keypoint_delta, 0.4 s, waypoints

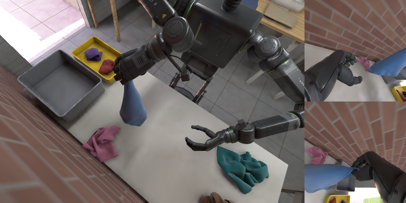R -62 429 286, -41 88 24, -74 -17 -65, 0, tips 16 44 123, 22 57 125, 5 53 124, -12 50 122, -27 52 110. L 223 651 150, -80 36 48, 51 0 86, 50, tips 15 -14 125, 22 -79 125, 4 -79 126, -13 -80 122, -27 -82 109. Base. Camera 892, 6 90 42, 100 -7 0

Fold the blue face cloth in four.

R488503501547512499550520495t503528485i497482492m500493496r500500500 L500500500503500504498500496t500500500i500500500m500501500r500500500l500500500 B500500500
